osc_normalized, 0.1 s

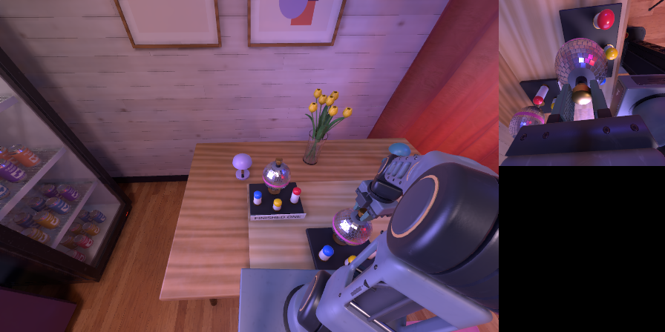R 316 -186 256, -1 0 -100, -99 -15 1, 28. Base. Camera 19 168 776, 68 1 -73, 2 -100 0

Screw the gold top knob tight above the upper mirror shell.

[0.000, 0.000, 0.000, -0.005, -0.003, -0.319, 1.00, 0.000, 0.000, 0.000]
